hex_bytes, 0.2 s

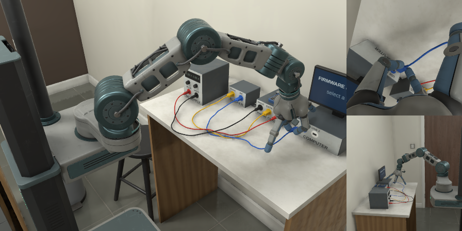R 372 631 886, 26 95 18, -59 0 81, 9, tips 0 -13 156, 125 0 136, 0 15 158, -109 0 150. Base. Camera 701, -3 53 85, 100 5 0

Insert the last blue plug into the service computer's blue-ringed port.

7CA7EA9056CD7E77B2FFF800800800800800800800800800800800800800800800
